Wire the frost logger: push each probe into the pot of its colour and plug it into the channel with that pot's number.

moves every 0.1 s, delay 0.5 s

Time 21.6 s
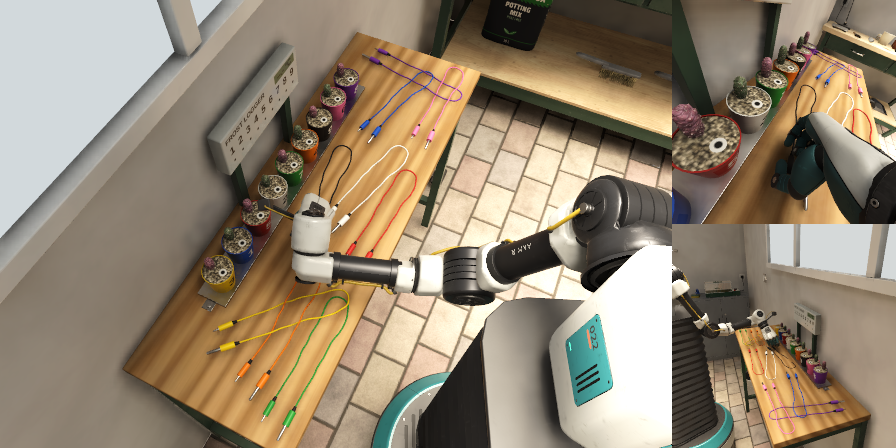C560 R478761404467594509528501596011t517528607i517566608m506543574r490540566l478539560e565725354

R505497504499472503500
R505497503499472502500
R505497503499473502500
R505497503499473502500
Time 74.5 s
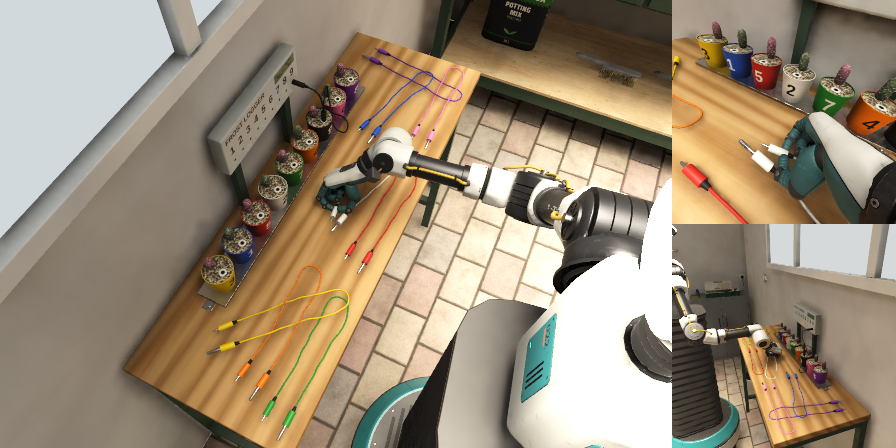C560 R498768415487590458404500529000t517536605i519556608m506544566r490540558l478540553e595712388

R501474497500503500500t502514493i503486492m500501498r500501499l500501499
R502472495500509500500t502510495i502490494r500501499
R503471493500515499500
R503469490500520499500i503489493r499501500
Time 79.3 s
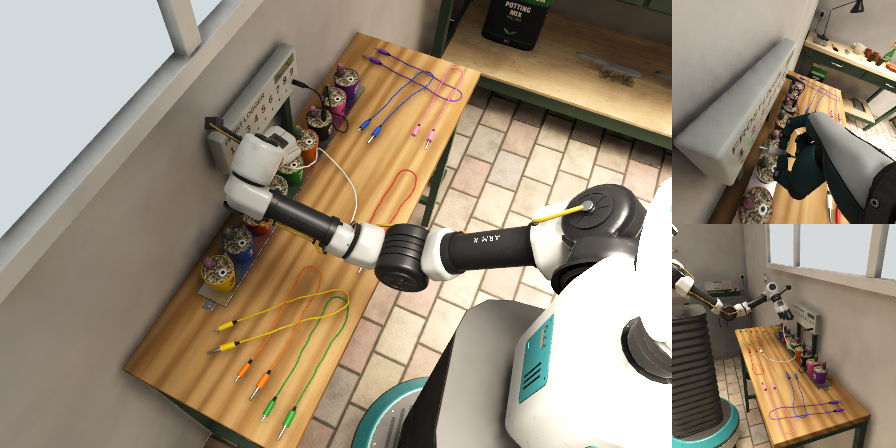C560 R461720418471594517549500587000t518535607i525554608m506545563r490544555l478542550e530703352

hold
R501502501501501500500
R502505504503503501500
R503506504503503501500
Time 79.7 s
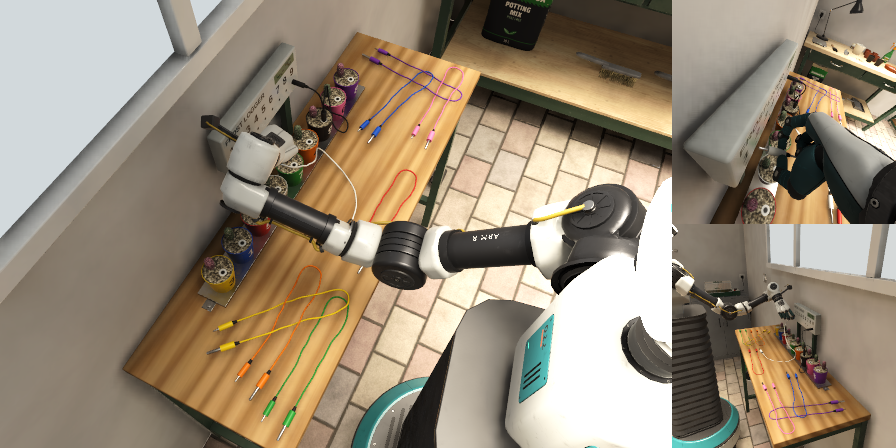C560 R461720418471594517549500587000t518534607i525554608m506545563r490544555l478542550e530703352

R503504503502503500500
hold
R501499500
R501498499
hold
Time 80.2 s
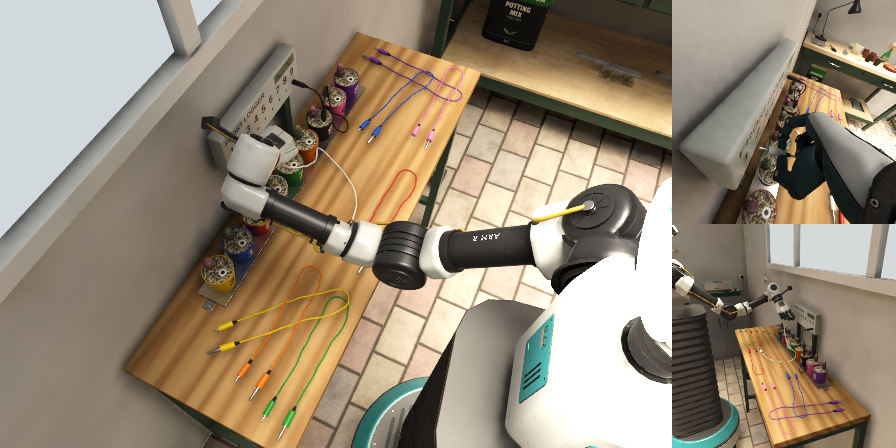C560 R461722419471594520551498586000t518535607i525554608m506545563r490544555l478542550e530704353

hold
hold
hold
hold
R502498498
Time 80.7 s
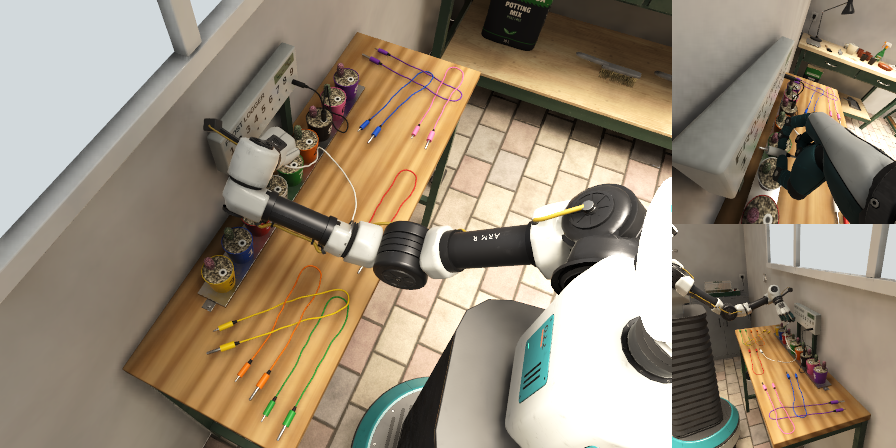C560 R462723420471593521553497585000t518535607i525554608m506545563r490544555l478542550e530704353

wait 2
R500498499
R499497499501500500500
R498496500503501498500
R497496500503501498500
R496497499
R497497500
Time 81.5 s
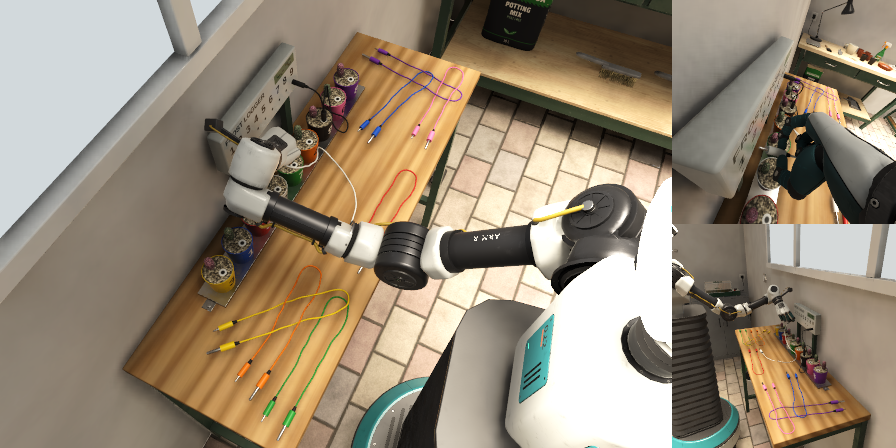C560 R462723420471593521553497585000t518535607i525554608m506545563r490544555l478542550e530704353

R497498500
R498497499
R499495497
R499494496t504512494i496490494
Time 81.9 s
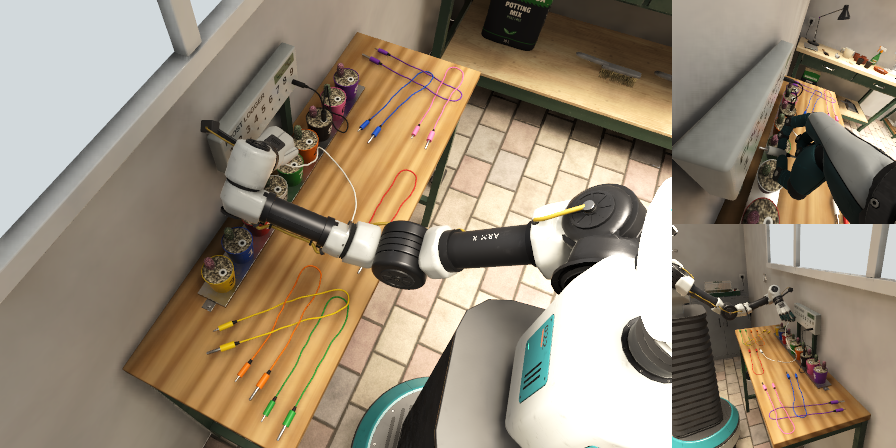C560 R461722421473593524553493584000t518535607i525554608m506545563r490544555l478542550e529702352

R499493496t504513492i496488492
R499493496t505515491
R501494497t505517490
R501494498t505519489i503486491
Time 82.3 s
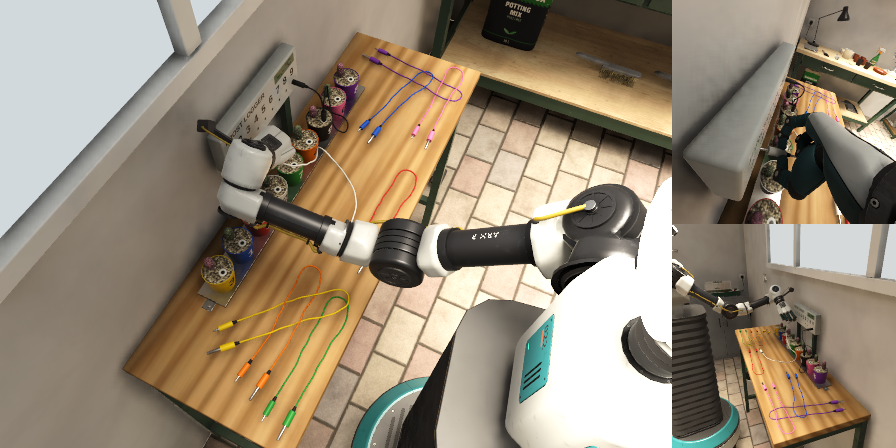C560 R460722421473593524553493584000t518535607i525554608m506545563r490544555l478542550e528701353

R500494498t505519488
R500494498
hold
hold
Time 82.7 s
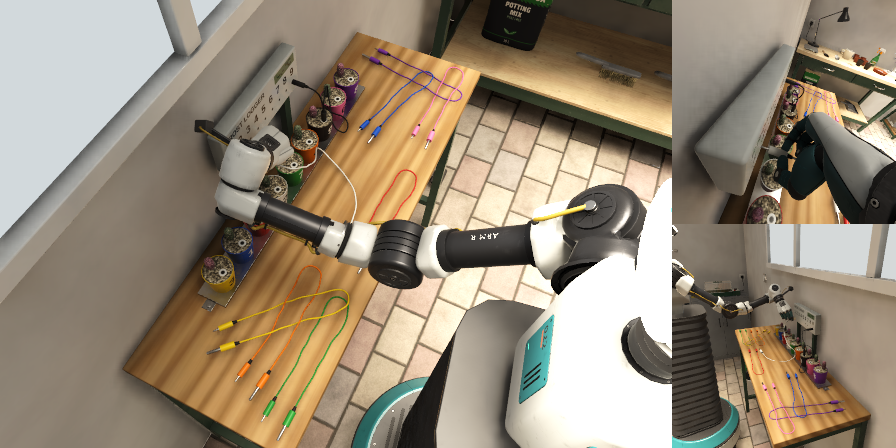C560 R459721419473593524553493585000t518534607i519555608m506545563r490544555l478542550e528701352

hold
R500496501501499500500t505525482i505480485r500499501l501499501
R499495502500498500500t505526481i505479484
R498495502500499500500
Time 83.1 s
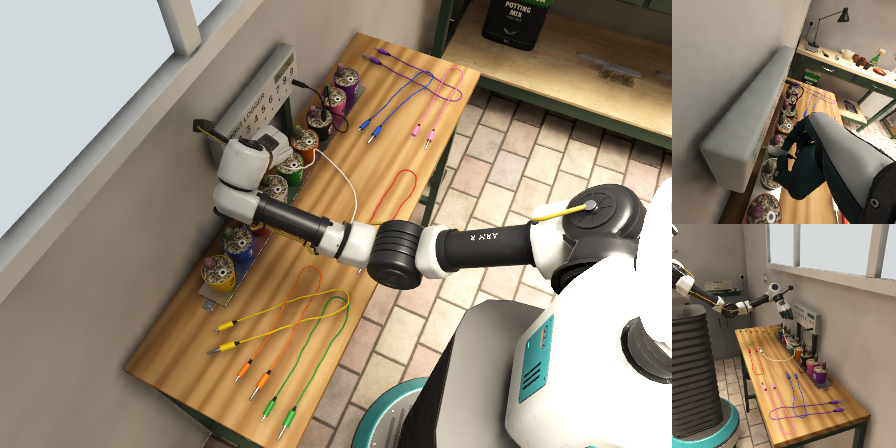C560 R459719419473593524553493585000t518535607i519555608m506545563r490544555l478542550e527701352

R498495502t505526481
R497496501
R497497501
R498497501
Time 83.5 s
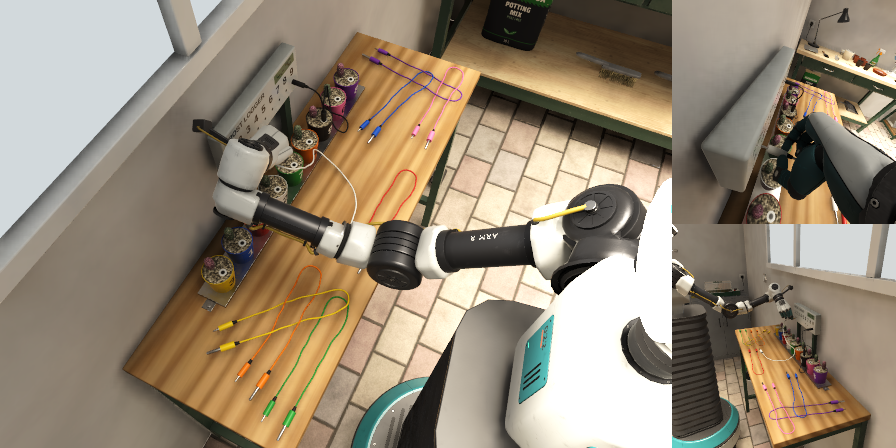C560 R459719419474593524552493585000t518535606i519555608m506545563r490543556l478542551e527701352

R497496501
R495496502
R494497503i506478483r500501499
R493497503
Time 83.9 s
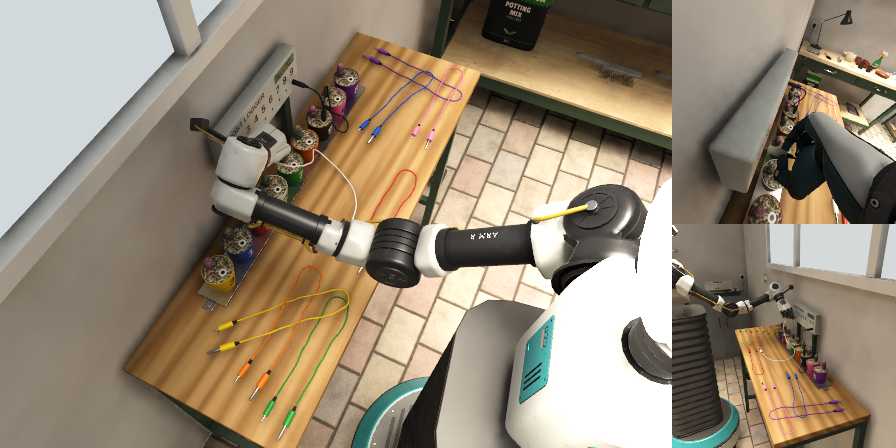C560 R458719419474594523551493586000t518535607i519555609m506545563r490543556l478541551e526699352

R493497503
R492496503
R491496503
R491496503t505524483i506476480
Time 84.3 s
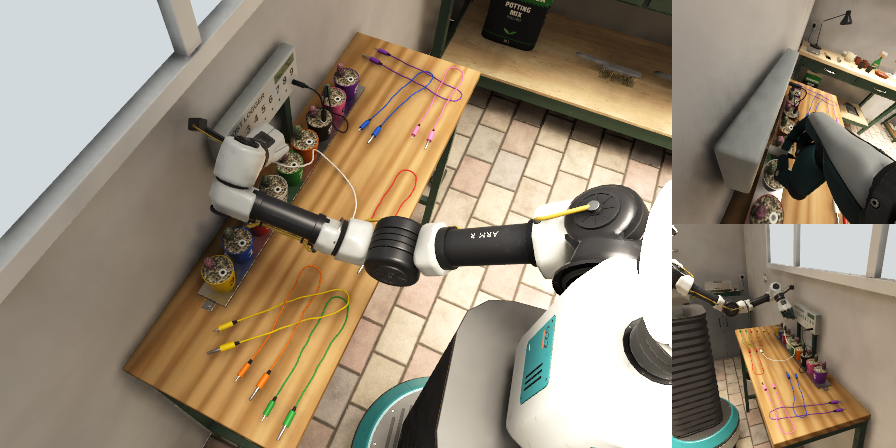C560 R457719420474594523551493585000t517535606i519555609m506545563r490543556l478541551e525698353

hold
hold
hold
R497497500t505519488i504481486
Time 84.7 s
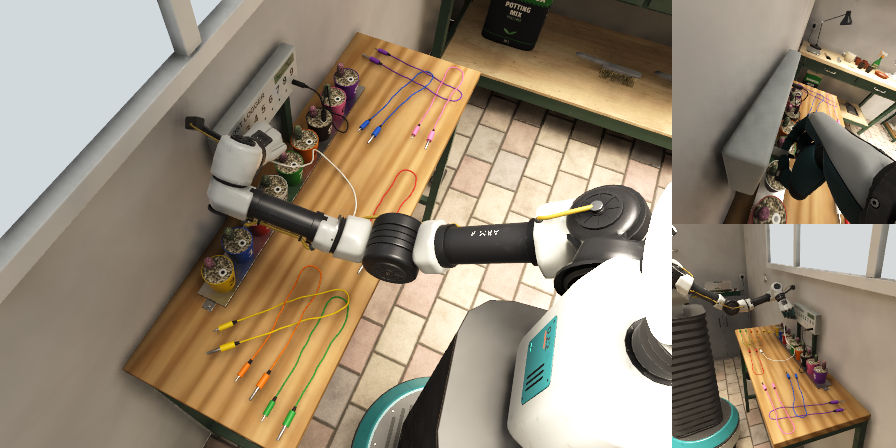C560 R456719420474594523552493585000t516536606i518555609m506545563r490543556l478541551e524696353

R500498499t502507497i501493496
R501498499t500499500i500501500
Rt500497500i500503500
Rt500494501i499505500
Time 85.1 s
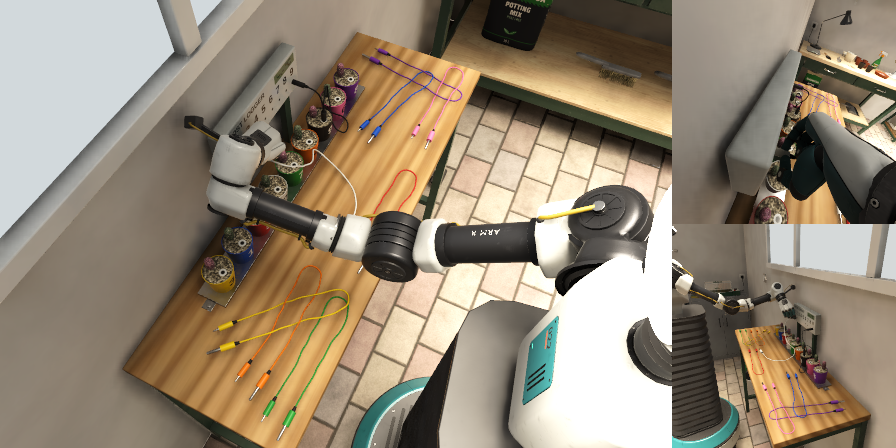C560 R455719421474594524552493585000t514536606i518556609m506545563r490543556l478541551e524696353

R501498498t502490500i499510498m500499505r500498503l500500503
R505493496t503494500m500499506r500496505l500499503
R509489493t503499500i500504499m500500506r500499505l501498506
R512486491m500500506r500500503
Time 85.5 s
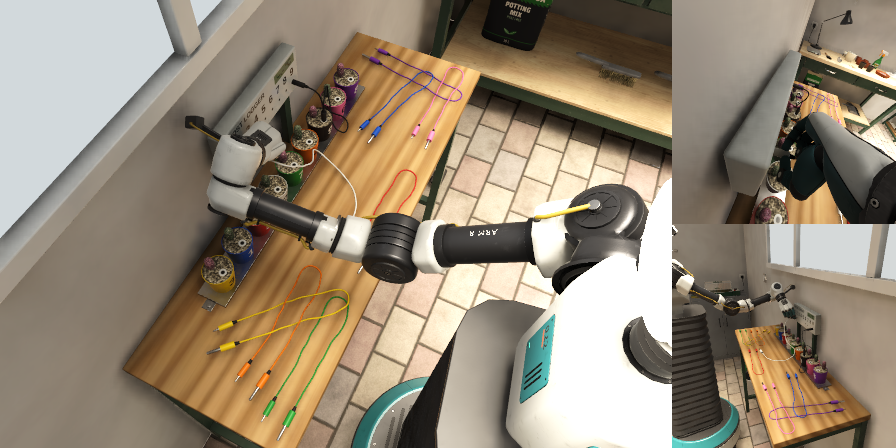C560 R455719421473593524552493585001t514535606i518557609m506545563r490543556l478541551e525697353

R515484490t501502500i500499500m500500505r500500502l500500503
R522483487i500499500m500499504r500500502l500500502
R529485484499499499500r500500502l500500502
R533493488496494495500m500500501r500500502
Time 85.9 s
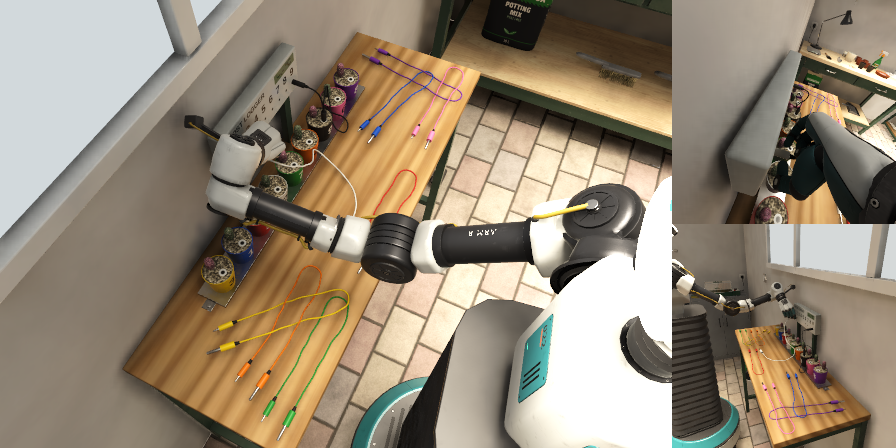C560 R456717420473593524552493585014t516526606i517566608m506544568r490540560l478541554e525698352

R534502496492488491500r500500502
R525509507489484488500r500500502
R515511514487481487500
R510511517486480487500
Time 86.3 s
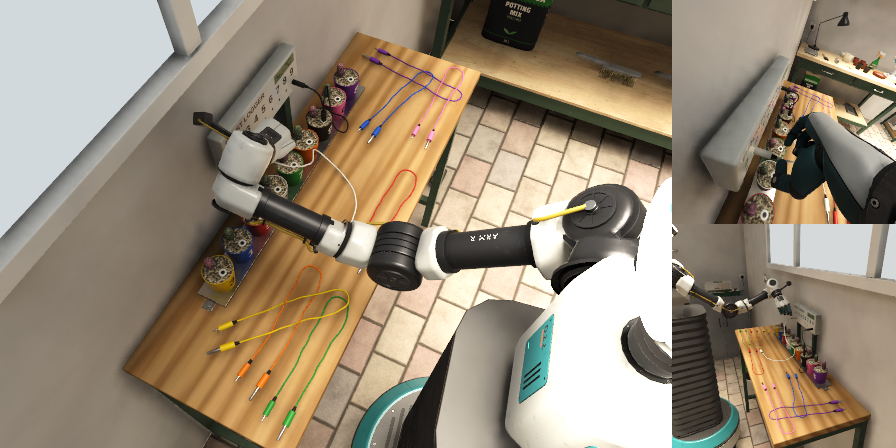C560 R466711415473594523551493586011t517529606i518565608m506543574r490541563l478539559e529704350

R510512517486480488500
R511512518485479489500
R512512518485479490500
R513513518485479491500
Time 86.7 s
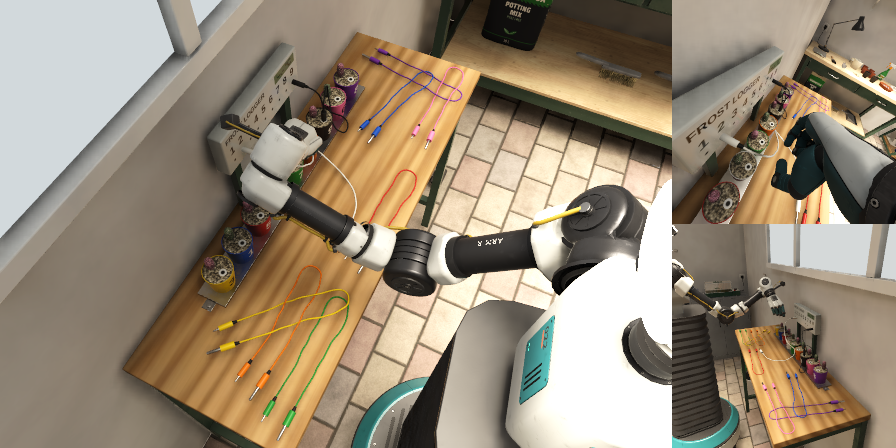C560 R476714415483598507534499594011t517529606i518565608m506544574r490541565l478539559e536708356

R514515518484479492500
R515515518483480494500
R517515518482479496500
R519515518482479499500
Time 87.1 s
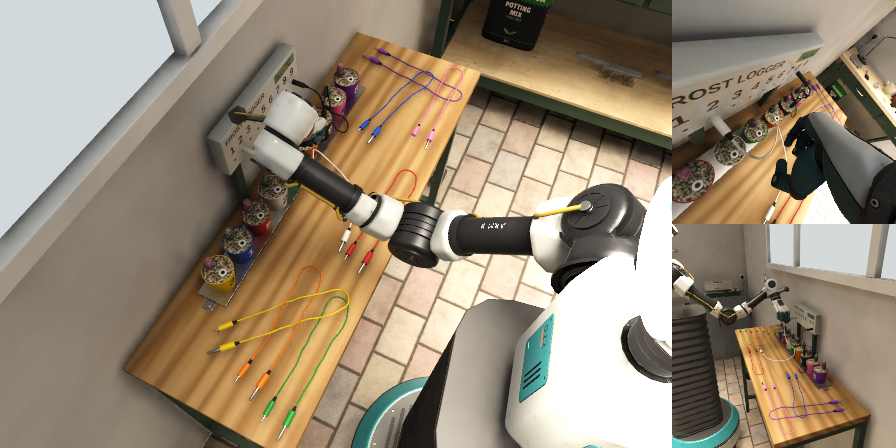C560 R481720422502599484506516598011t517529606i518565608m506544574r490541566l478539559e539705369

R522517519482479501500
R525517519483480503500
R528518518483480505500
R533519518483481509500
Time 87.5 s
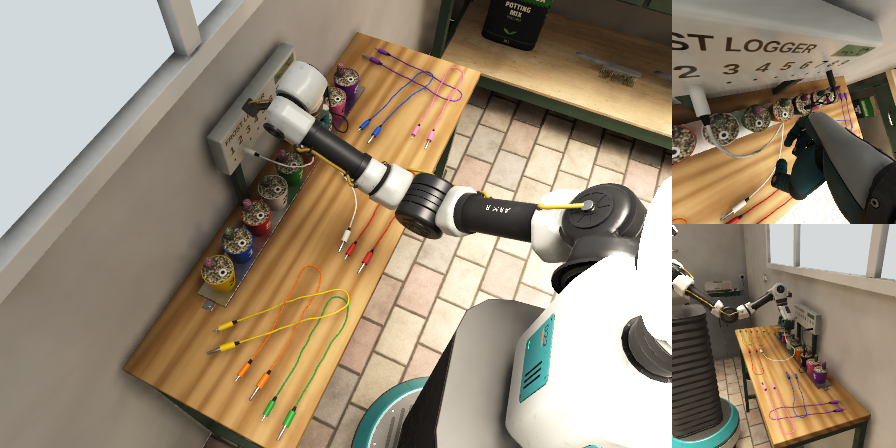C560 R487727430521591463480541589011t517529606i518565608m506544574r490541566l478540559e543699381

R538520518484481512500
R544520518486483516500
R549520516488485519500
R554519515493487522500
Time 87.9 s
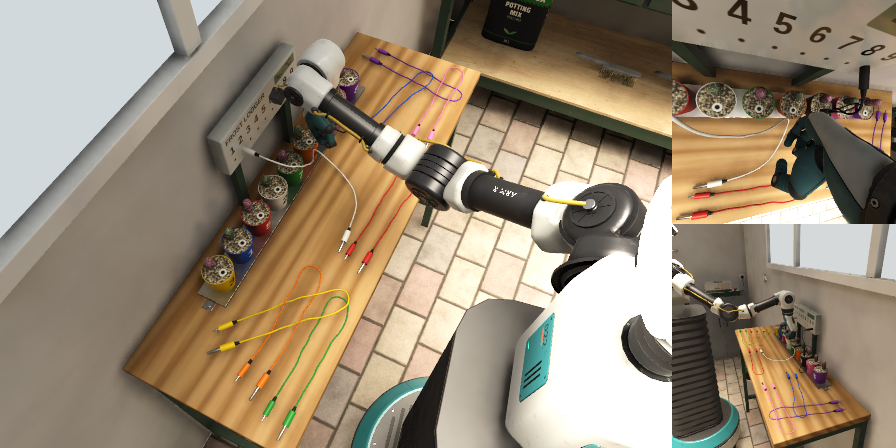C560 R499735439534578448452562562011t517529606i518565608m506544574r490541566l478540559e549693391

R556518514497489524500
R554515511501492524500
R546512507503495521500
R542510504505496519500
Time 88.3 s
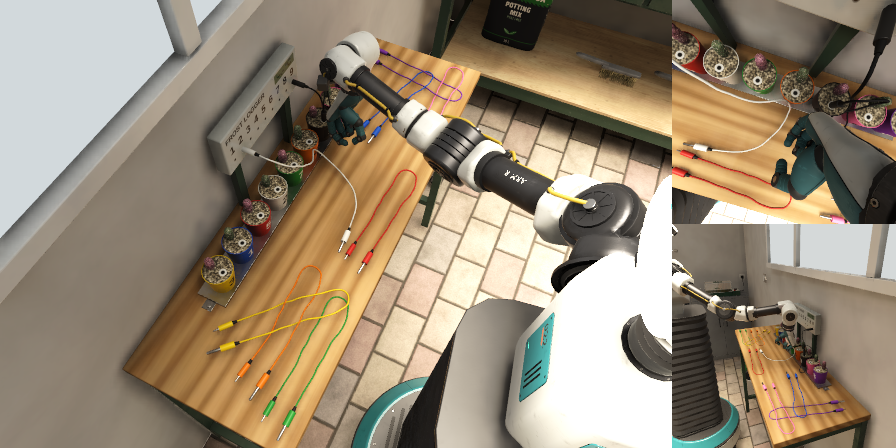C560 R514743446534573440430561535011t517529606i518565608m506544574r490541566l478540559e561688401

R540510503507498518500
R539509503508499517500
R534507502508499515500
R527505501507499512500
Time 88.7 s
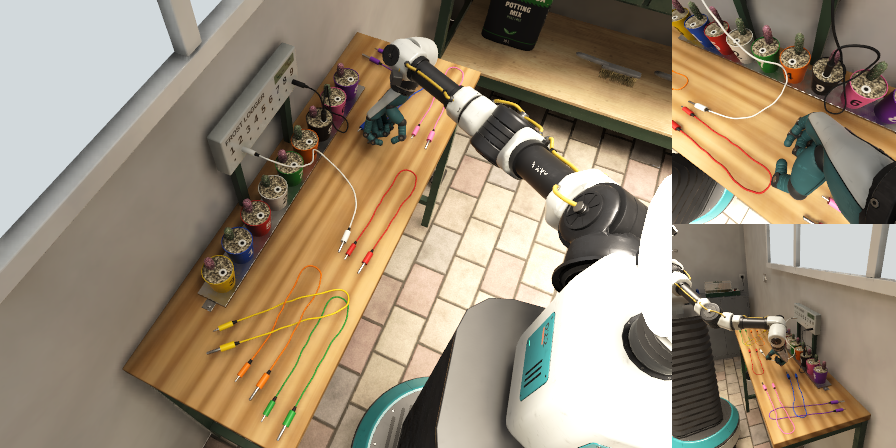C560 R536752453517580442409536521011t517529606i518565608m506544574r490541566l478540559e587688407

R516503499504500507500
R505500498
hold
hold
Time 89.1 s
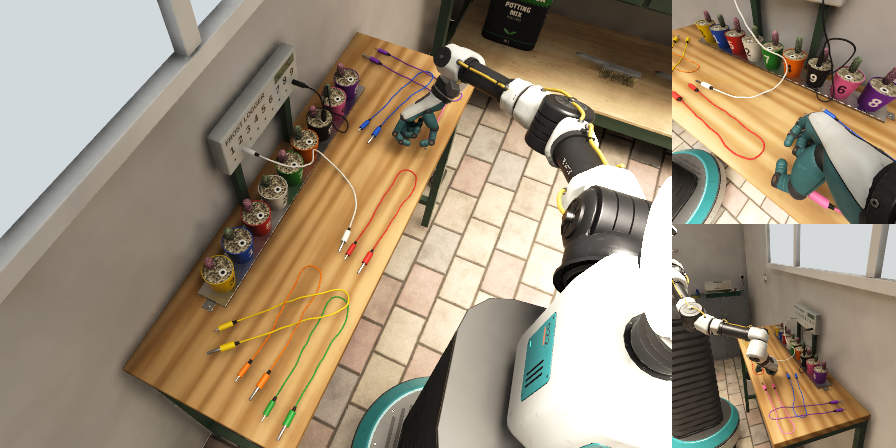C560 R552757456498587451403510520011t517529606i518565608m506544574r490541566l478540559e606681408

hold
hold
hold
R499497496
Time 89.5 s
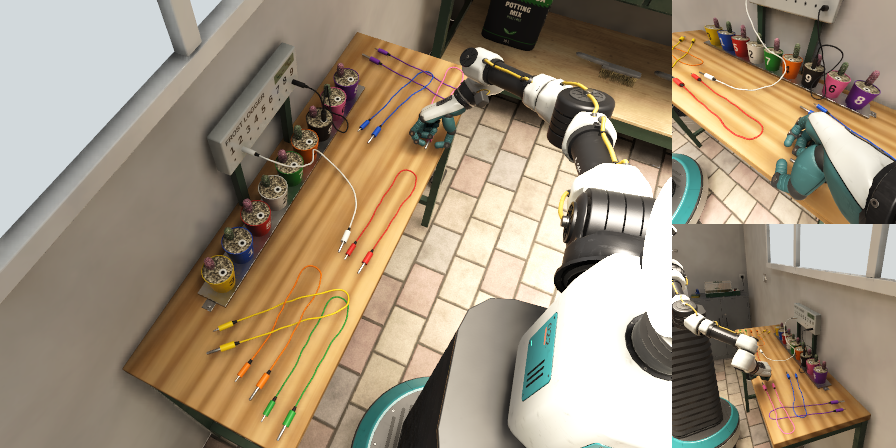C560 R557759457491589456402500520011t517529606i518565608m506544574r490541566l478540559e608679408

hold
hold
hold
hold
B497497503
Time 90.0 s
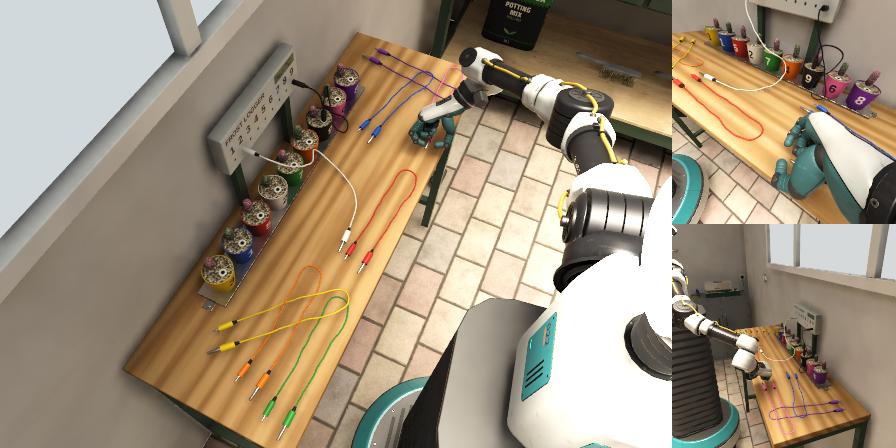C560 R557759456491589455402500520011t517529606i518565608m506544574r490541566l478540559e608679408

B493493506
B489488509
B486484512
B482481516
B479478518
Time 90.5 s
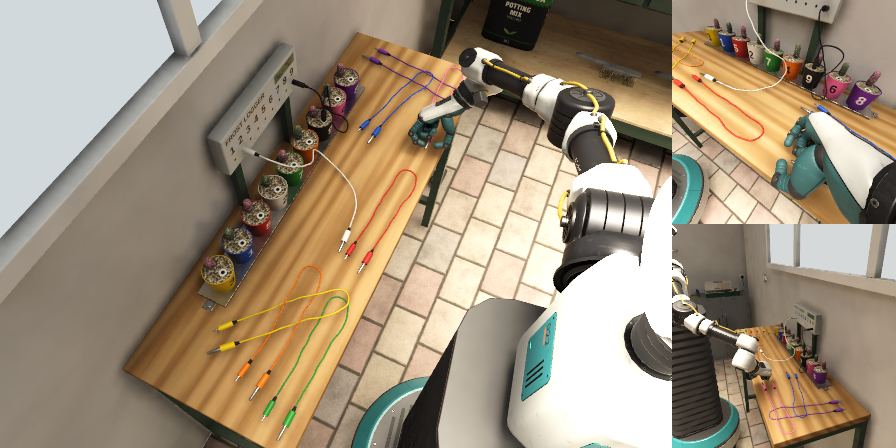C560 R556759456491589455402500520011t517529606i518565608m506544574r490541566l478540559e609679409

B478476520
R501497497 B476474521
B474472523
B474472523
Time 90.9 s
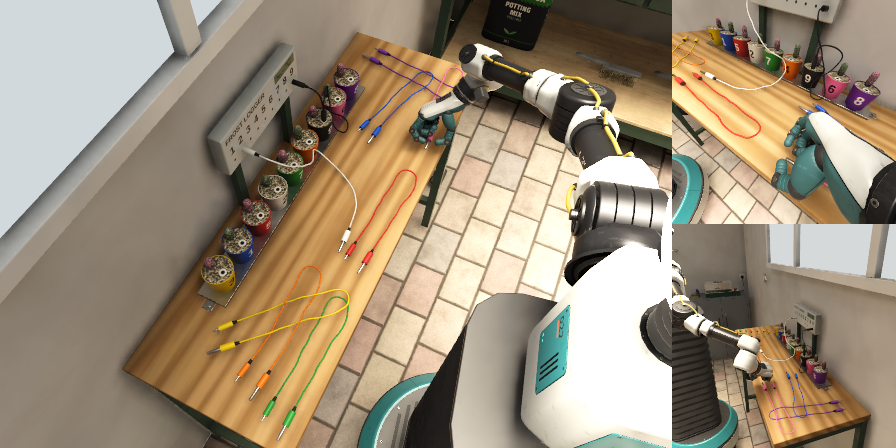C560 R558759460493589455401500516011t517529606i518565608m506544574r490541566l478540559e612680414

B475472523
B475472523
B476474521
B477476520
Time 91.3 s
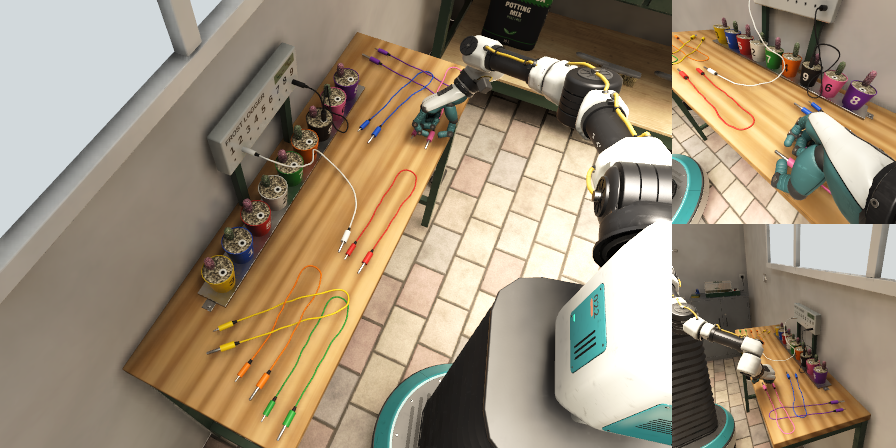C560 R561759466496589455400500510011t517529606i518565608m506544574r490541566l478540559e617679424

B480479518
B483481515
B486484512
B490489509
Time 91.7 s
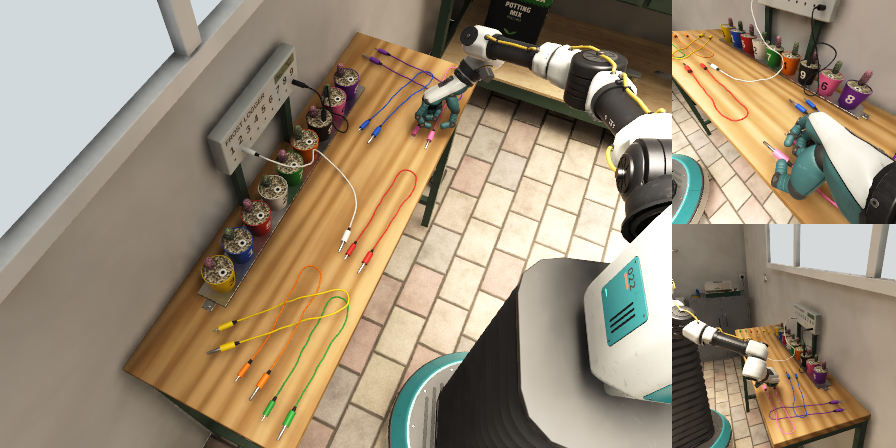C560 R563759473499589454400500503011t517529606i518565608m506544574r490541566l478540559e622679435

B493493506
hold
hold
hold
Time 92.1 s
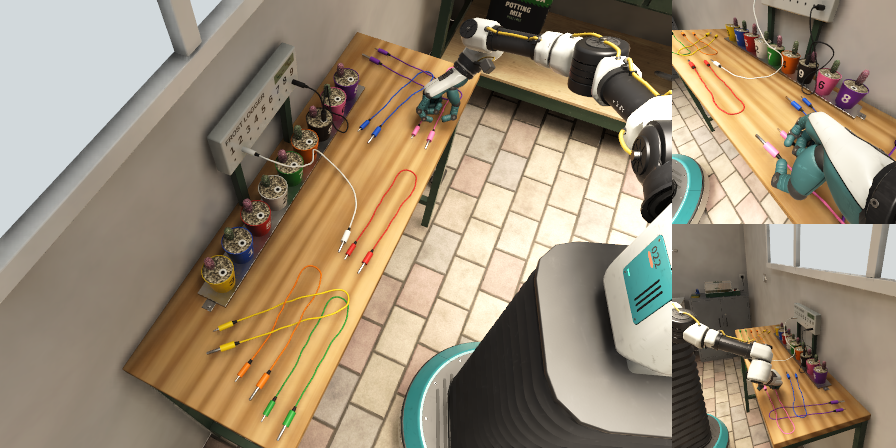C560 R564759478501589454400500498011t517529606i518565608m506544574r490541566l478540559e625679443

hold
hold
hold
R497501489500499500500
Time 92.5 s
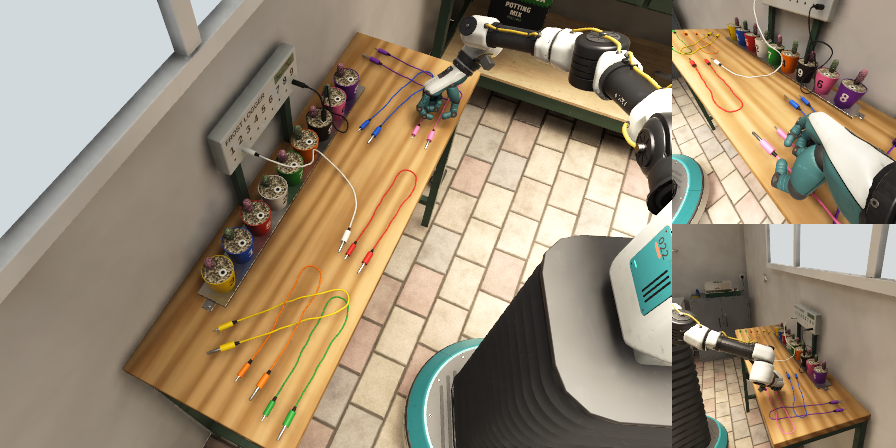C560 R564759479501589454400500497011t517529606i518565608m506544574r490541566l478540559e626679445

R493505480500498500500
R493508480501498500500
R495509485
R497511491500499500500
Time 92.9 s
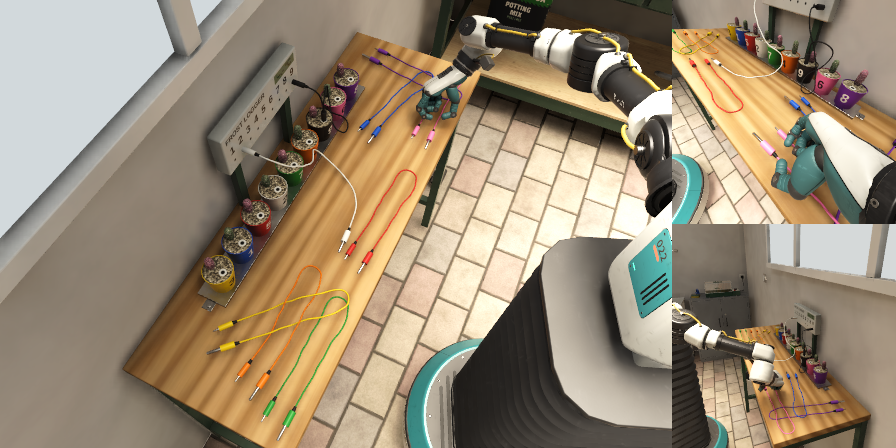C560 R564759479501589454400500497011t517529606i518565608m506544574r490541566l478540559e625679445

R499512494
R499511496
R500508497
R501504497r500499500
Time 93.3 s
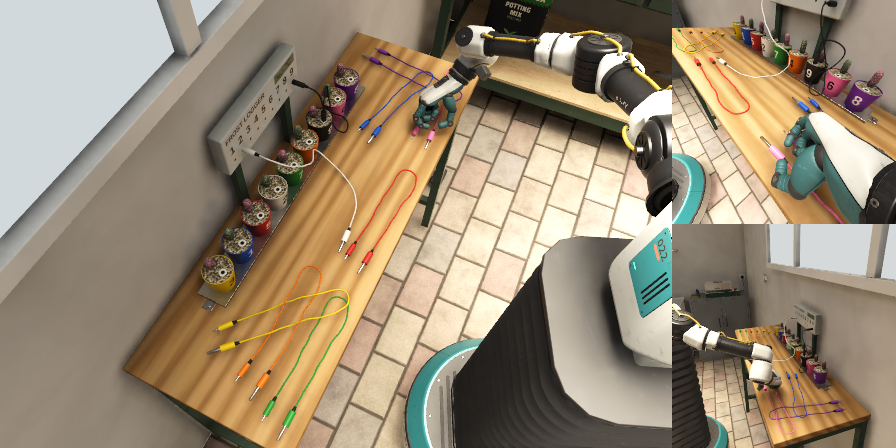C560 R561763473503589455400500495011t517529606i518565608m506544574r490541566l478540559e628680444

hold
Rr500500501
hold
Rm500500501
